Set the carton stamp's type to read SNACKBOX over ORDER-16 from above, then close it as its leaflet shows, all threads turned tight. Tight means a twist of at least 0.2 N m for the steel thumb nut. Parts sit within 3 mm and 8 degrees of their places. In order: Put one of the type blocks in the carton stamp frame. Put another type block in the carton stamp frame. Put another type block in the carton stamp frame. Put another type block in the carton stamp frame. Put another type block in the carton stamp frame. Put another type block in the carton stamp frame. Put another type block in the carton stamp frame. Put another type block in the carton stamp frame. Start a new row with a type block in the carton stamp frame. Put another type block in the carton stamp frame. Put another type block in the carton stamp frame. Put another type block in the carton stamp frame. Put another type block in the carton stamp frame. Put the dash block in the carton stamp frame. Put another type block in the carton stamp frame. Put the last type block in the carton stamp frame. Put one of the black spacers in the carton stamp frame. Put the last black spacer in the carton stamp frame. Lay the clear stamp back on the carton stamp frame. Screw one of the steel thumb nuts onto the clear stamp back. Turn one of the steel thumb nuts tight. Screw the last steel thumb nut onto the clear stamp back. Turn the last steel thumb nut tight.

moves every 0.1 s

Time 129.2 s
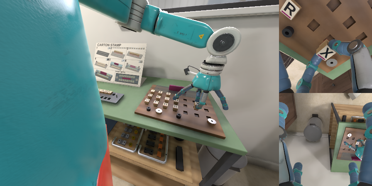C530 R595474255501600500451500587126t500427623i572500623m500572623r428500623e600452191 L557557330501600500537499593018t500516623i586500616m500484623r414500616e493483358 E560530

L456489518500499501500i494500503r506500503
L450497520i494500503r506500503
L450498521499499500500i495500503r506500503e452487513
L450499521e450486510
L450499520500499500500i497500502r503500502e452485506
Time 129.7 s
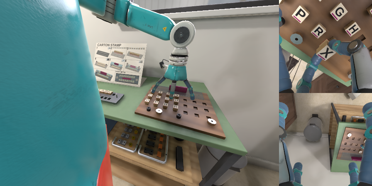C530 R595474255501600500451500587126t500427623i572500623m500572623r428500623e600452191 L532555341501600500535500593018t500516623i579500620m500484623r422500620e469476366 E560530

L450499520i496500502r503500502
L450499521500499501500
L450499521
L450499520
L450499520500499500500
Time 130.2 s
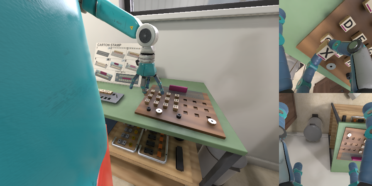C530 R595474255501600500451500587126t500427623i572500623m500572623r428500623e600452191 L505555352500600500534500594018t500516623i575500622m500484623r425500622e443467365 E560530

L450499521
L451499521500499500500
L451499520
L450499520500499500500
L451501520
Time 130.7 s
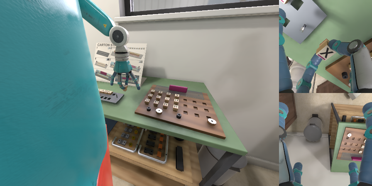C530 R595474255501600500451500587126t500427623i572500623m500572623r428500623e600452191 L479554363500600500533500594018t500516623i575500622m500484623r425500622e423455356 E560530

L455508519500499500500
L463514516
L478518509
L491518503
L498511500
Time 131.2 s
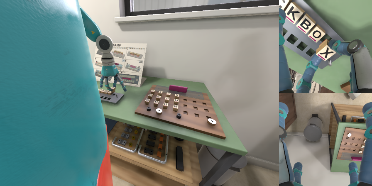C530 R595474255501600500451500587126t500427623i572500623m500572623r428500623e600452191 L463562370500600500532500595018t500516623i575500622m500484623r425500622e420453353 E560530

L499503500
hold
hold
Li507500497r493500496
Li510500495
Li510500495r493500496
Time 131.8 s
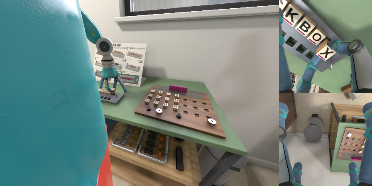C530 R595474255501600500451500587126t500427623i572500623m500572623r428500623e600452191 L463563370500600500532500595018t500516623i580500620m500484623r421500620e420454354 E560530

Li508500495
Li507500495
hold
Li505500496
Li506500495
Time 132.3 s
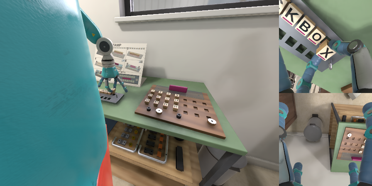C530 R595474255501600500451500587126t500427623i572500623m500572623r428500623e600452191 L463563370500600500532500595018t500516623i590500613m500484623r417500618e420454354 E560530

hold
hold
L500500500
L500503500499500499500
L500504500
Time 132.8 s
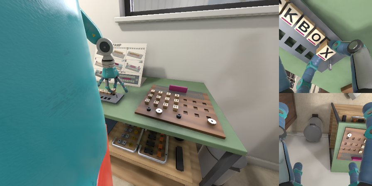C530 R595474255501600500451500587126t500427623i572500623m500572623r428500623e600452191 L463564370501600500532500595018t500516623i595500610m500484623r417500618e421454354 E560530

L499504499
L499504499
L500504500
L500504500
L499503500
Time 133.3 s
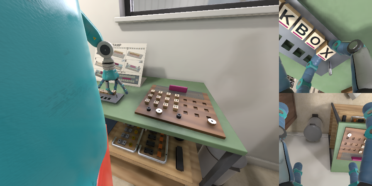C530 R595474255501600500451500587126t500427623i572500623m500572623r428500623e600452191 L463567370501600499532500595018t500516623i595500610m500484623r417500618e422456355 E560530

L499503499
L500504499
L500503500
hold
hold
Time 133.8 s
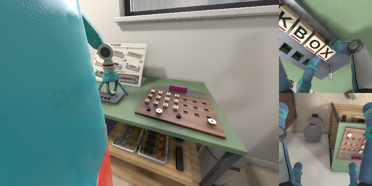C530 R595474255501600500451500587126t500427623i572500623m500572623r428500623e600452191 L463569370501600499532500595018t500516623i595500610m500484623r417500618e422457356 E560530

hold
Lt500491496i502500498m500514494
Lt500501500i499500500m500501500
L500497499t500502500i499500500m500499500
L500496499t500503500i499500501m500498500
L499491500t500503499m500496499
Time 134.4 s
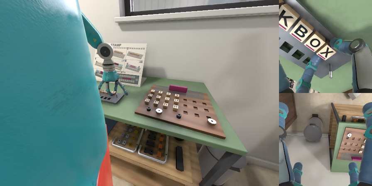C530 R595474255501600500451500587126t500427623i572500623m500572623r428500623e600452191 L463568370501600499532500595023t500519624i594500609m500482624r417500618e422457356 E560530

L501484499t500506499m500493499r496500498
L511477494t500504500i501500499r492500495
L522474489m500496500r491500494
L534482484500501500500r491500493
L542492481500502500500
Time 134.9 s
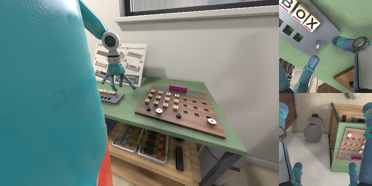C530 R595474255501600500451500587126t500427623i572500623m500572623r428500623e600452191 L475558365501600499533500594034t500523623i595500609m500476623r408500612e422454355 E560530

L546498479500502500500r495500496
L546498478501502501500e530520518
L547498478501502501500
L547499479500502500500i500500501
L544502479
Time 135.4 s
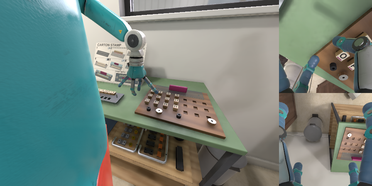C530 R595474255501600500451500587126t500427623i572500623m500572623r428500623e600452191 L500558354500600500536500593034t500523623i596500608m500476623r404500608e437465364 E560530

L538504482500501500500i501500500
L526508487
L514512493
L504509497
hold
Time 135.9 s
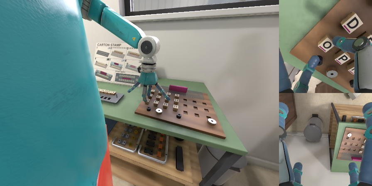C530 R595474255501600500451500587126t500427623i572500623m500572623r428500623e600452191 L510563349500600500537500593034t500523623i596500609m500476623r404500608e450473367 E560530

hold
hold
L500504501
L500509502
L500510501
L500509500
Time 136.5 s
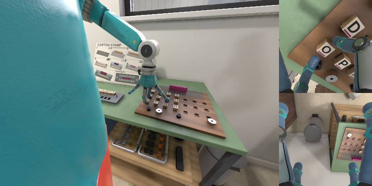C530 R595474255501600500451500587126t500427623i572500623m500572623r428500623e600452191 L510566349500600500537500593034t500523623i596500609m500476623r404500608e451475367 E560530

hold
hold
hold
L499499499t500493500i503500497m500504501r497500497
hold
Lm500505500r497500497
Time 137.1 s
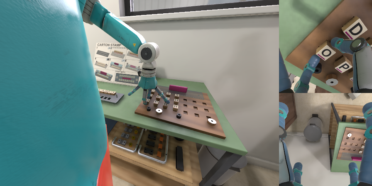C530 R595474255501600500451500587126t500427623i572500623m500572623r428500623e600452191 L510568349500600500537500593027t500519623i596500609m500478624r402500607e451476367 E560530

Li503500497m500505499r498500498
Li503500497
Li503500497r499500499
Lt500499499i503500497m500505499r499500499
Li503500497m500506499
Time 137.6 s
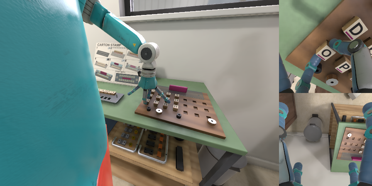C530 R595474255501600500451500587126t500427623i572500623m500572623r428500623e600452191 L510568349500600500537500593022t500517624i599500606m500482624r400500605e451476367 E560530

Li503500497m500507499r499500499
Lt500497498m500507498
Lt500496498m500506497
Lt500494498m500504498
Lt500497499i495500505m500506498r505500505
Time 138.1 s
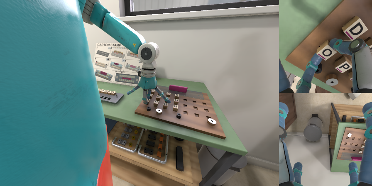C530 R595474255501600500451500587126t500427623i572500623m500572623r428500623e600452191 L510568349500600500537500593020t500518623i601500603m500484624r399500604e451476367 E560530

L500498500t500491496i494500506m500515493r506500506
Lt500486492m500524486r506500506
L500497500t500483491i495500505m500526484r506500505
L500495500i495500504r506500505
L499489500i494500505r506500505
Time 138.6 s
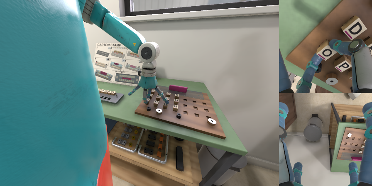C530 R595474255501600500451500587126t500427623i572500623m500572623r428500623e600452191 L510567349500600500537500593018t500517623i594500611m500485623r408500612e451475367 E560530

L497481501i493500506r505500504
L487471503i494500504r505500504
L474466505r505500504
L459476509500499500500
L448491512i496500502
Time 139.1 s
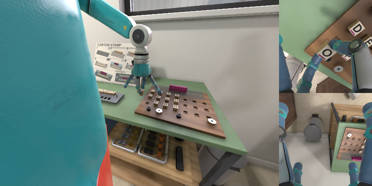C530 R595474255501600500451500587126t500427623i572500623m500572623r428500623e600452191 L503555351500600500537500593018t500517623i585500617m500485623r414500617e438464364 E560530

L443499513i495500503
L443499514500499500500
L444499513t500484491i495500502
L443499513500498500500
L444499514
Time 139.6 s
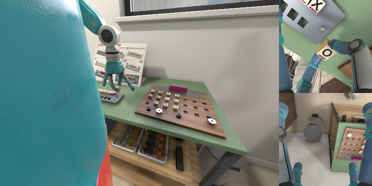C530 R595474255501600500451500587126t500427623i572500623m500572623r428500623e600452191 L470554359501600500535500594018t500517623i578500621m500485623r415500618e418450351 E560530

L443499514i497500501e478480475
L443500514500499501500
L444500514
L444499513499499500500
L445500513500499500500
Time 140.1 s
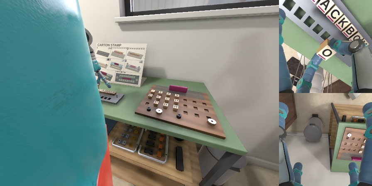C530 R595474255501600500451500587126t500427623i572500623m500572623r428500623e600452191 L440555367500600500533500595018t500517623i575500622m500485623r415500618e410441340 E560530

L448507513500499500500
L455514511500499500500
L473519507
L489519503
L498513500
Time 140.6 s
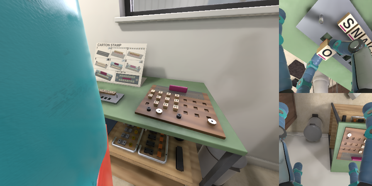C530 R595474255501600500451500587126t500427623i572500623m500572623r428500623e600452191 L422562372500600500531500595018t500517623i575500622m500485623r415500618e410444341 E560530

hold
hold
hold
L500499500
L500501501
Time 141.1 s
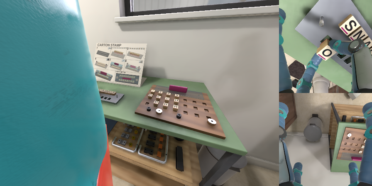C530 R595474255501600500451500587126t500427623i572500623m500572623r428500623e600452191 L421563372500600500531500595018t500517623i575500622m500485623r415500618e410445343 E560530

L500503501500500499500
L500504501
L499505501
L499505500
L500505499
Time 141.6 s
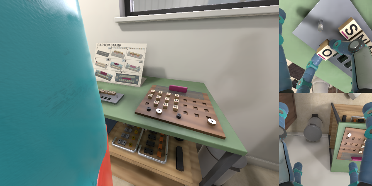C530 R595474255501600500451500587126t500427623i572500623m500572623r428500623e600452191 L421566372501600500531500595018t500517623i575500622m500485623r415500618e411447344 E560530

L500505499
L500504500
L499503500
hold
hold
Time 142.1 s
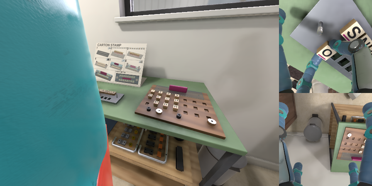C530 R595474255501600500451500587126t500427623i572500623m500572623r428500623e600452191 L421569372501600500531500595018t500517623i575500622m500485623r415500618e412448346 E560530

hold
Lt500491496m500513494
L500498500t500499500m500501500
L500497500t500502500m500499500
L500496500t500503500m500498500
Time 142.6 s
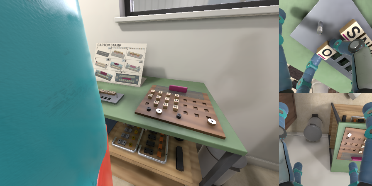C530 R595474255501600500451500587126t500427623i572500623m500572623r428500623e600452191 L421568372501600500531500595021t500518623i575500622m500483624r415500618e412448346 E560530

L500490500t500504499m500497499
L502483499t500506499i506500497m500493499r497500498
L513477495t500504500i513500493r494500495e491488485
L527475491499501500500t500502501
L540482489i514500491m500498500
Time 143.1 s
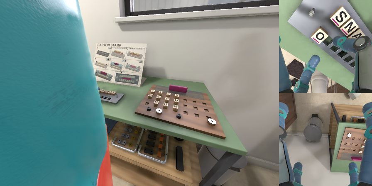C530 R595474255501600500451500587126t500427623i572500623m500572623r428500623e600452191 L428559371501600500532500595034t500524623i585500617m500477623r412500615e409443340 E560530

L548492486500501500500i510500493r496500497
L552498485r490500492
L552499485i504500496r491500493
L551499485500501500500r494500495
L551499485i502500498
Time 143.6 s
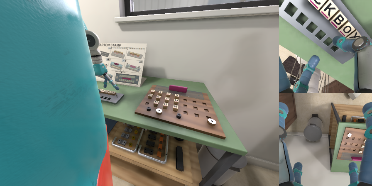C530 R595474255501600500451500587126t500427623i572500623m500572623r428500623e600452191 L454558363500600500534500594034t500524624i595500610m500477623r405500609e414446347 E560530

L552499486r499500499
L553499485i501500500
L552498485500501500500
L551498485r499500499
L552498485500501500500
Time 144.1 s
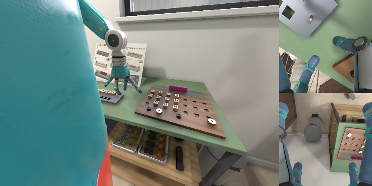C530 R595474255501600500451500587126t500427623i572500623m500572623r428500623e600452191 L482558355500600499535501594034t500524624i597500608m500477623r405500610e427458358 E560530

L552499485e539522520
L552499485501501500500
L552498485
L552498484500501500500
L550499485
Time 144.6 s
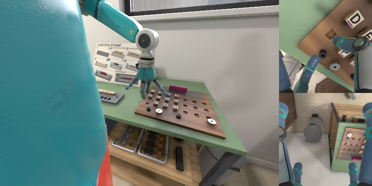C530 R595474255501600500451500587126t500427623i572500623m500572623r428500623e600452191 L511558347500600500536500593034t500524624i596500609m500477623r405500610e450470366 E560530

L548501486500501499500
L544503487
L531508490
L516512495e519508498
L505509498e509503499
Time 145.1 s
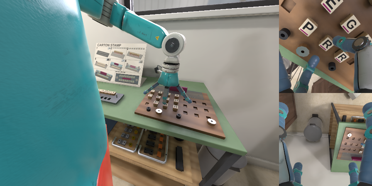C530 R595474255501600500451500587126t500427623i572500623m500572623r428500623e600452191 L530562341500600500537500593034t500524624i596500609m500477623r405500610e469479366 E560530

Le503503499
hold
hold
hold
hold
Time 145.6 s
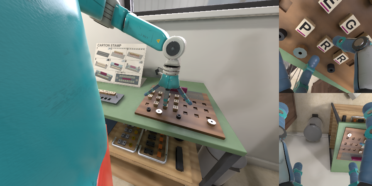C530 R595475255501600500451500587126t500427623i572500623m500572623r428500623e600452191 L530563341500600500537500593034t500524624i596500609m500477623r405500610e469480366 E560530

L499505499
L499511499
L499512499
L499509500
L499505500
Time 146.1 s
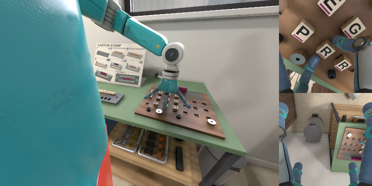C530 R595475255501600500451500587126t500427623i572500623m500572623r428500623e600452191 L530568341500600500537500593034t500524624i596500609m500477623r405500610e470483366 E560530

hold
hold
Lt500493500i503500497m500504501r497500497
hold
Li503500497m500505500
Li503500497m500505499r497500497
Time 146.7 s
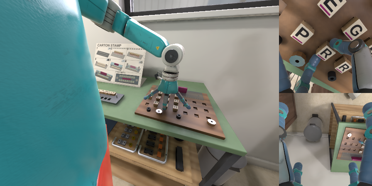C530 R595475255501600500451500587126t500427623i572500623m500572623r428500623e600452191 L530569341500600500537500593024t500517624i598500607m500480624r405500609e470483366 E560530

Li503500497
Li503500497r497500497
Lt500499499m500504499r497500497
Lt500498498m500505499
Lt500497498m500506499r497500497
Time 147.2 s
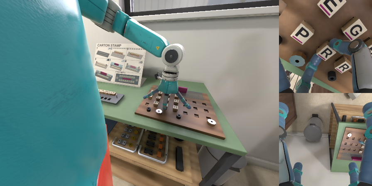C530 R595475255501600500451500587126t500427623i572500623m500572623r428500623e600452191 L530569341500600500537500593022t500518623i601500604m500483623r403500608e470483366 E560530

Lt500496498m500506499r497500497
Lm500507498r497500497
Lt500495498m500507497r497500497
Lt500498499i495500505m500506497r502500502
Lt500492496i494500506m500515492r504500504
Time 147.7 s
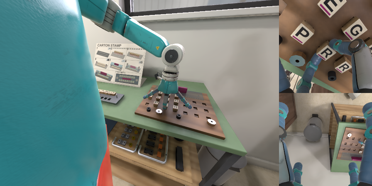C530 R595475255501600500451500587126t500427623i572500623m500572623r428500623e600452191 L530569341500600500537500593020t500517623i600500604m500483624r401500606e470483366 E560530

L500498499t500485492i494500506m500523486r506500506
L500497499t500483491i494500505m500526485r507500506
L500495500t500483491i494500505m500524486r506500505
L499490500i494500505r505500504
L497482500i495500504r505500504
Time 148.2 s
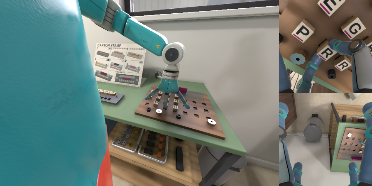C530 R595475255501600500451500587126t500427623i572500623m500572623r428500623e600452191 L530567341500600500537500593018t500517623i591500613m500485623r410500614e470482366 E560530

L489472502i495500504r505500504
L479466506i495500504r505500503
L465475510
L452489512500499501500
L447497514r504500502
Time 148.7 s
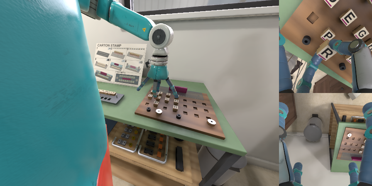C530 R595475255501600500451500587126t500427623i572500623m500572623r428500623e600452191 L516555345500600500536500593018t500517623i585500617m500485623r416500618e454472367 E560530

L447499514r505500503
L447499514500499500500
L447499514r504500502
L448499514499499500500
L448500514
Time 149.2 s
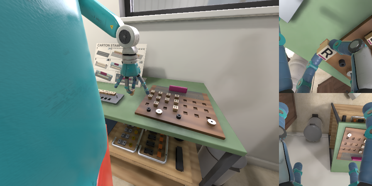C530 R595475255501600500451500587126t500427623i572500623m500572623r428500623e600452191 L488555353500600500535500594018t500517623i585500617m500485623r422500621e430460360 E560530

L447500515500499500500r502500501
L447499515
L447499514500499501500e474479475
L447499514e477482475
L448499515500499500500
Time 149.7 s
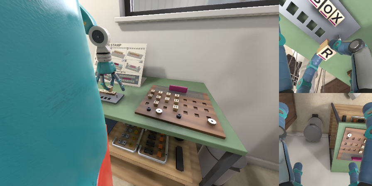C530 R595474255501600500451500587126t500427623i572500623m500572623r428500623e600452191 L460554361500600500534500594018t500517623i585500617m500485623r424500622e414447347 E560530

L448499515
L447499514500499500500
L448500514500499500500
L453507513500499500500
L460515511
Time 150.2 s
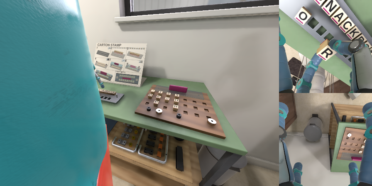C530 R595474255501600500451500587126t500427623i572500623m500572623r428500623e600452191 L433556369500600500531500595018t500517623i585500617m500485623r424500622e409441339 E560530

L476519507
L491518503
L498511500
hold
hold
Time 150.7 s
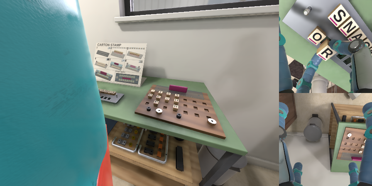C530 R595474255501600500451500587126t500427623i572500623m500572623r428500623e600452191 L427563371500600500531500595018t500517623i585500617m500485623r424500622e411444343 E560530

hold
hold
L500501499501500499500
L500504499501500498500t500483490m500523487
L500505499
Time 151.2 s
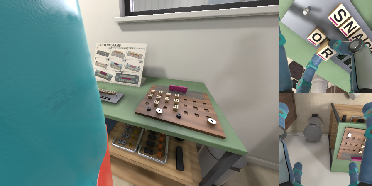C530 R595474255501600500451500587126t500427623i572500623m500572623r428500623e600452191 L427564370502600501532499595018t500516622i585500617m500485623r424500622e411445344 E560530

L500504500
L499503500
L500503500
L500504499
L500504499
